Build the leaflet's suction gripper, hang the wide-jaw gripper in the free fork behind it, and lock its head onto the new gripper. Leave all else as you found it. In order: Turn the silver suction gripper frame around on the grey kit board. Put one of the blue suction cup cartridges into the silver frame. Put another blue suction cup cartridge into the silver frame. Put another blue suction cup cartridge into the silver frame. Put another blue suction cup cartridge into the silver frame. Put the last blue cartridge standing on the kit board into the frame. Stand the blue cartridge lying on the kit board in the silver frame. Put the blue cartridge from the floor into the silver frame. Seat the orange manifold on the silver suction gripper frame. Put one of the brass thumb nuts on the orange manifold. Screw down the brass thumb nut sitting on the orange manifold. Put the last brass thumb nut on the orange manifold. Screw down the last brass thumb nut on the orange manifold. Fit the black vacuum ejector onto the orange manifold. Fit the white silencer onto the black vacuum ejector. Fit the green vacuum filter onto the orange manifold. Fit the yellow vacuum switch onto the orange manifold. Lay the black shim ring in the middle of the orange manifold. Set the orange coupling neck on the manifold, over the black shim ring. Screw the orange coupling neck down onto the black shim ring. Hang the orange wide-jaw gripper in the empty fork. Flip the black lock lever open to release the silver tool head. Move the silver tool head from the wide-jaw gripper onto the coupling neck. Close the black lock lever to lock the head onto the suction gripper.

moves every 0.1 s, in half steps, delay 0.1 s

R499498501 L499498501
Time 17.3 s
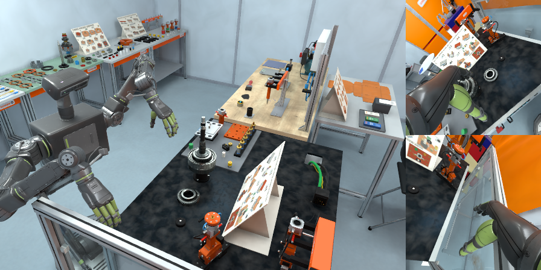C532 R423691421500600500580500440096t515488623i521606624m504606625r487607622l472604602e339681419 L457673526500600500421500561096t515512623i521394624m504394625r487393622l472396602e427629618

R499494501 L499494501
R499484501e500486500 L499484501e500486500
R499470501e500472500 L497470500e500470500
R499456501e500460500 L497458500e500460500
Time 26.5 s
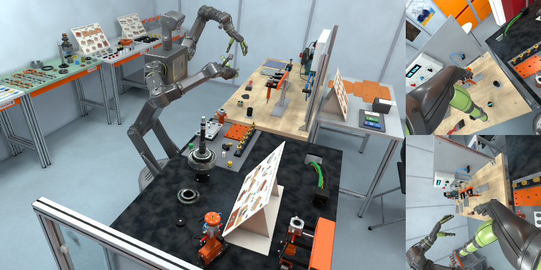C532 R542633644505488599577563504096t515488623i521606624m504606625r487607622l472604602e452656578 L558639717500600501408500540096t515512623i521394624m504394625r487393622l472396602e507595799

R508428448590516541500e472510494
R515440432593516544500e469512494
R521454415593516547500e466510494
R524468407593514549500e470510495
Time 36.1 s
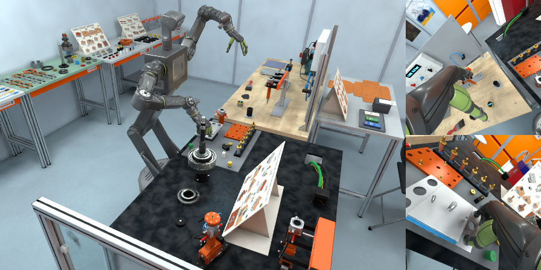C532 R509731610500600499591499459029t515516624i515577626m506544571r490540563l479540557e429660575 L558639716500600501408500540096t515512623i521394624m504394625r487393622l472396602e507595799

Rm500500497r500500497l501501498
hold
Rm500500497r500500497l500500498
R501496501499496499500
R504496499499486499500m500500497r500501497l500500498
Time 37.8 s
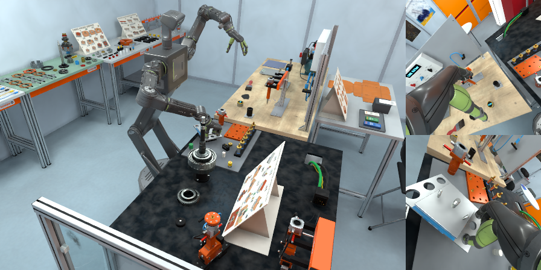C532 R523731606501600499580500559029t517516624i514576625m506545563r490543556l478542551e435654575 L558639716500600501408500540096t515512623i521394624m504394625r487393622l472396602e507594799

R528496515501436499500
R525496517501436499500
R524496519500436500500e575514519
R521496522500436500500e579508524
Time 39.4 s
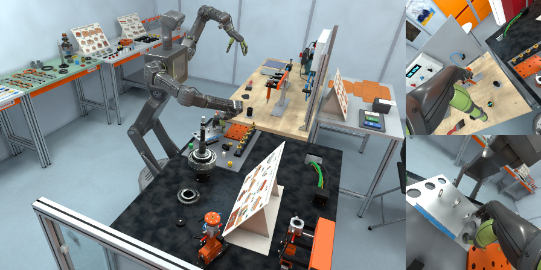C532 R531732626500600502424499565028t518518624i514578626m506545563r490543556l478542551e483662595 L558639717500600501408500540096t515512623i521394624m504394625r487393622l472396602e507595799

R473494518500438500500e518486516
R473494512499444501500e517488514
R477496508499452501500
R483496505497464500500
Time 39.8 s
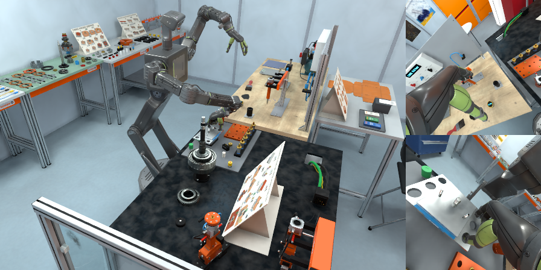C532 R525731630500600502404499529028t518518624i514578626m506545563r490543556l478542551e486660598 L558639717500600501408500540096t515512623i521394624m504394625r487393622l472396602e507595799

R487496504499476499500
R493494501500486500500
R496494501497502500500
R499496504496534499500
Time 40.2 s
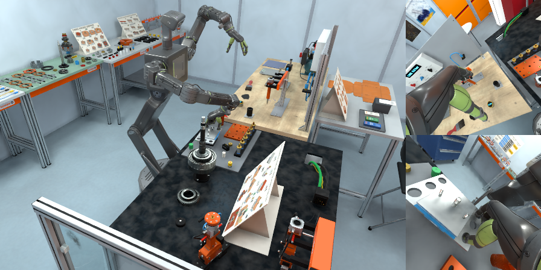C532 R523732631500600502401499516028t518518624i514578626m506545563r490543556l478542551e486660598 L558639717500600501408500540096t515512623i521394624m504394625r487393622l472396602e507595799

R498496507496552499500
R500494506499536499500e489498489
R499494504500512500500
R497494503
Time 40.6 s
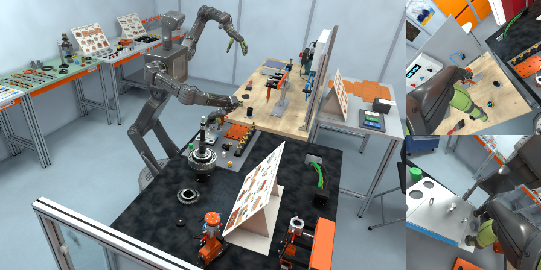C532 R524732631500600500409500542029t511517624i517576626m506545563r490543556l478542551e484661596 L558639716500600501408500540096t515512623i521394624m504394625r487393622l472396602e507595799

Rt502511499
hold
hold
R497494500t503511499i500490498
R499492501t501505499i500496499
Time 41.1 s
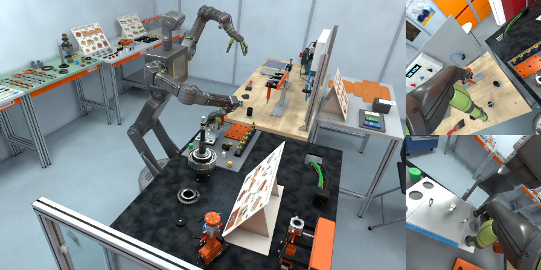C532 R523732632500600500409500542029t511516624i517575626m506545563r490543556l478542551e484660596 L558639717500600501408500540096t515512623i521394624m504394625r487393622l472396602e507595799

R499490501t500499500i500501500
R499490501t499497500i500503500
R497482500t499496500i500504500
R496474499t501494500i500506500m500499504r500499502l500499501
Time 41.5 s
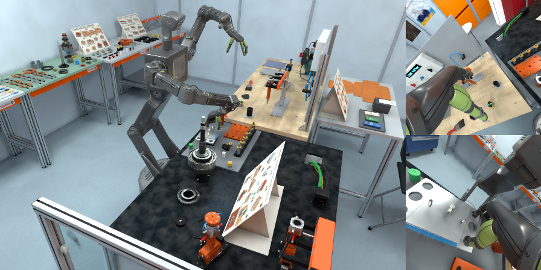C532 R523730632500600500409500542033t511513624i517579626m506545563r490543556l478542551e484660596 L558639717500600501408500540096t515512623i521394624m504394625r487393622l472396602e507595799

R497466500t503495500i499505500m500498507r500498506l501498505
R497466500t503499500i499503500m500498507r500499504l500499503
R497478500t502501500m500500506r500497504l501499505
R499490499m500501504r500498504l500499504
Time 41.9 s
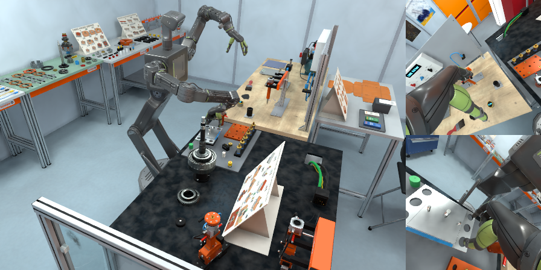C532 R523723632500600500409500542039t514509624i516584626m506543570r490541561l478540555e483657595 L558639717500600501408500540096t515512623i521394624m504394625r487393622l472396602e507595799

hold
Rm500500502
Rr500501502l501500501
L497498500
R497500500
hold
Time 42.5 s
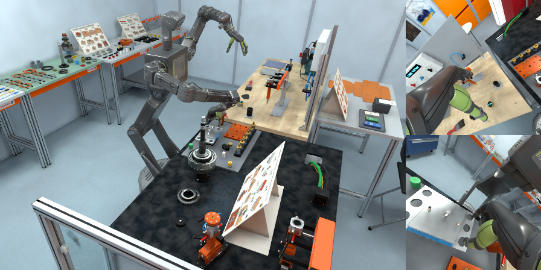C532 R523723632500600500409500542038t514510624i516584626m506543574r490540565l479539559e483657595 L558639717500600501408500540096t515512623i521394624m504394625r487393622l472396602e507595799

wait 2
R497498500i500501500m500500501
Rt500495501i501506501m500501512
Rt500487501i504514501m499513534
Rt501481499i506518498m499544546
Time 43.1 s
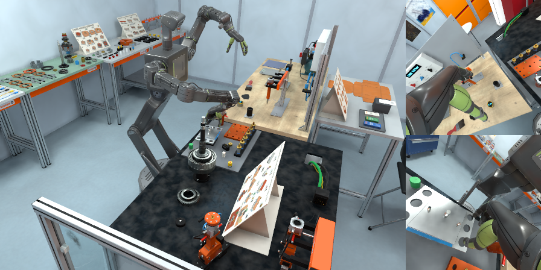C532 R523723632500600500409500542041t514509624i516586626m506543578r490540566l479539559e483657595 L558639717500600501408500540096t515512623i521394624m504394625r487393622l472396602e507595799

Rt501484498i507514497m501557536
Rm501540515
Rt500496499m501524501
hold
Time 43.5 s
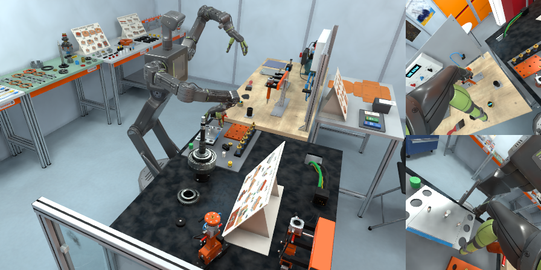C532 R523723632500600500409500542094t515489623i523601626m506596626r490540566l479539559e483657595 L558639717500600501408500540096t515512623i521394624m504394625r487393622l472396602e507595799

hold
R502482493500516500500t500511501i500491500m500488500
R510466482500534500500e483484486
R523456461499552499500t500514500i500491499m500487500e479478481
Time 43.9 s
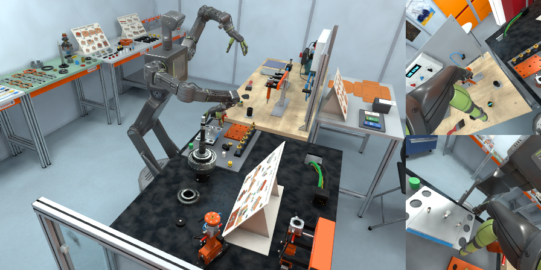C532 R524722631500600500411500546096t515491624i524600626m506602625r490540566l479539559e482656594 L558639717500600500408500540096t515512623i521394624m504394625r487393622l472396602e507595799

R536458443500564500500t500512500i500492499m500488500e476484481
R545466431501572499500t500513500i500489500m500488500e479492484
R546472427500574500500t500514500i500488500m500488500e482496487
R548478426499574499500t500512500i500488500m500488500e487498490
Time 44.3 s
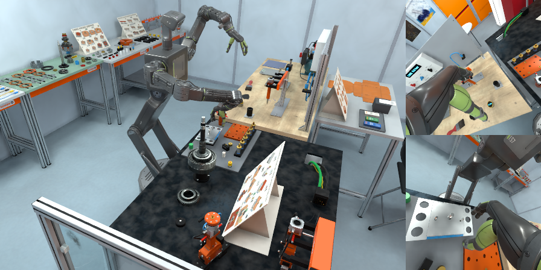C532 R531714620500600500440500580062t515508624i523586625m506584625r490540566l479539559e477653590 L558639717500600501408500540096t515512623i521394624m504394625r487393622l472396602e507595799

R551484426499572499500t500510500i500488500m500488500e492500494
R549486424499574499500t500509500i500488500m500488500e497502497
R549490427499574499500t500509500i500493500m500495500e499504499
R549494427499572499500t500508500i500494500m500495500e504502501
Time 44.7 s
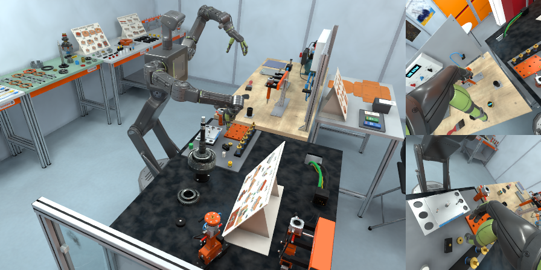C532 R542710603500600500492500600033t515522624i524570626m506569625r490540566l479539559e475653589 L558639717500600501408500540096t515512623i521394624m504394625r487393622l472396602e507595799

R551498426499572499500t500503500
R549502427499572499500t500499500i500499500m500499500
R545510434499566499500t500504499i500497499m500497499r500500499l500500499
R532520455497548500500t500499500i500499500m501500500r500500501l500499500
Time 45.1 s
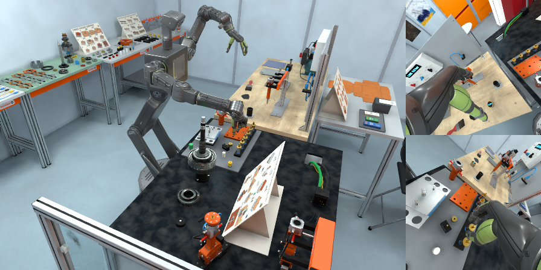C532 R552710589500600501539499592022t515528624i524565626m506564625r490540566l479539559e476654590 L558639717500600501408500540096t515512623i521394624m504394625r487393622l472396602e507595799

R517526478497528500500t500504499i500497499m500498499r500501500l500499500
R506518494497512497500t501507498i500496499m500497499r500501498l500500498
R500506500t500500501i500501500m500501500r500500501l500501500
R497498503499500499500m500502501r500499501
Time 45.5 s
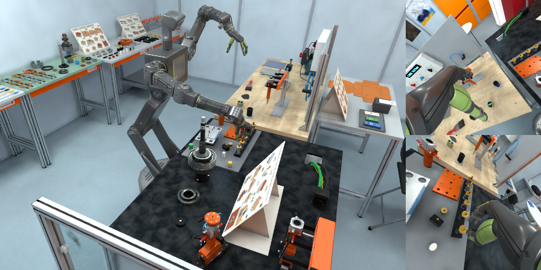C532 R558714580499600501565500576018t515530624i524563625m506563625r490541566l479539559e477657590 L558639717500600501408500540096t515512623i521394624m504394625r487393622l472396602e507595799

R497498503t499496501
hold
hold
hold
hold
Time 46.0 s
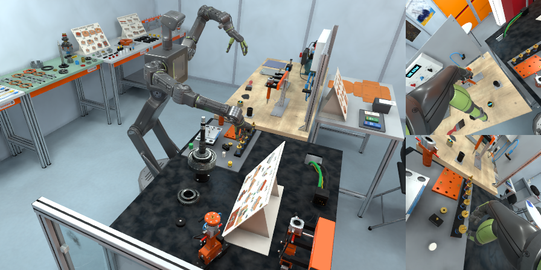C532 R558715580500600500566500575020t515529624i524564625m506564625r490540566l478540559e477657590 L558639717500600501408500540096t515512623i521394624m504394625r487393622l472396602e507595799

hold
R497496503
hold
R497496503
hold
R497496503
hold
R497500503
R499512501
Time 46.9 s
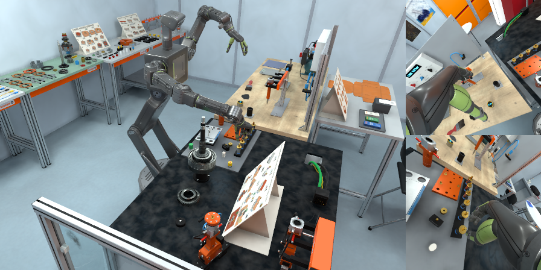C532 R558714580500600500566500575020t515529624i524564625m506564625r490540566l478540559e477657590 L558639717500600501408500540096t515512623i521394624m504394625r487393622l472396602e507595799

R497526500
R497534500
R497534500
R499528501499500501500t500505499i500499500m500498499r500500499
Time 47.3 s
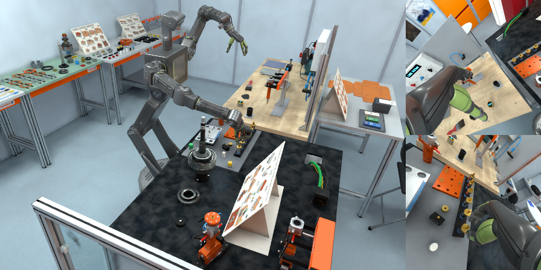C532 R558720580500600500566500575020t515529624i524564625m506564625r490540566l478540559e478660591 L558639717500600501408500540096t515512623i521394624m504394625r487393622l472396602e507595799

R497520500t500502500i500498500m500498500r500501500
R497508503500500500500t500503500i500499500m500498500r500500499
Rt501506498i500497499m500497499r500501498l501500498
Rt500501500i500499500m500499500r500499500l501499500
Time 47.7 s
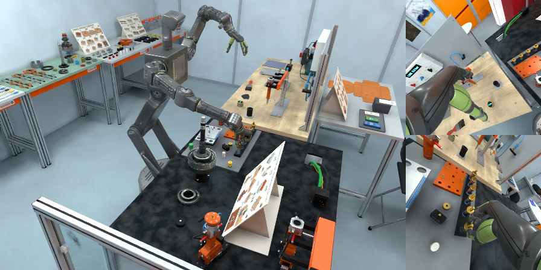C532 R558724580500600500566500575015t515532624i524563625m506562625r490540566l478540559e479662592 L558639717500600501408500540096t515512623i521394624m504394625r487393622l472396602e507595799

Rt500504499i500498499m500498499r500500499l500500499
Rt499500502i500498501m500497501r500500501l500500501
Rt500501501i500497501l500500501
Rt500502501m500497501
Rt500505500i500495500m500495500
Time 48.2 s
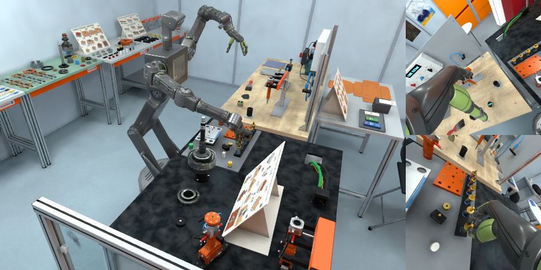C532 R558724580500600500566500575009t515535624i524560625m506559625r490540565l479539559e479662592 L558639717500600501408500540096t515512623i521394624m504394625r487393622l472396602e507595799

Ri500494500m500495500
Ri500494500m500495500
Rt500503499i500498499m500499499
Rt501508497i499498498m500498498r500500499l500500499
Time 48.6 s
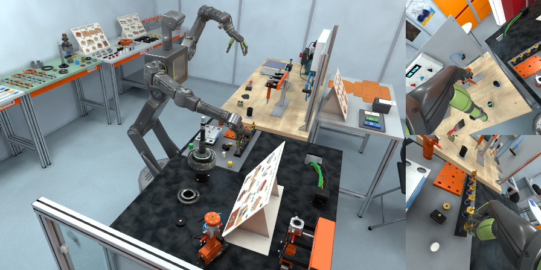C532 R558724580500600500566500575003t515538625i524556626m506555626r490540566l479539559e479662592 L558639717500600501408500540096t515512623i521394624m504394625r487393622l472396602e507595799

Rt501513495i499496497m500496497r500500497l501500497
Ri498495498
Ri498493498r500500497l501501497
Rt501509497r500500497l501500498
